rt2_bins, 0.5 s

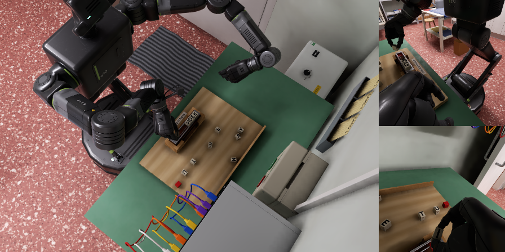R 431 -31 931, 35 16 -92, 61 -78 9, 9, tips 16 30 124, 16 62 125, 7 45 63, -11 43 56, -22 42 51. L 422 329 942, -50 16 -85, 31 95 0, 20, tips 15 -23 124, 15 -71 126, 6 -44 74, -10 -40 66, -22 -39 59. Base. Camera 724 -405 2246, -19 31 -93, 80 60 3

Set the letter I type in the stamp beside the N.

0 127 144 129 127 127 199 255 128 128 128 128 128 128 128 128 128 128 128 128 128 128 128 128 128 128 128 128 128 202 128 128 128 128 128 128 128 128 128 128 128 128 128 128 128 128 128 128
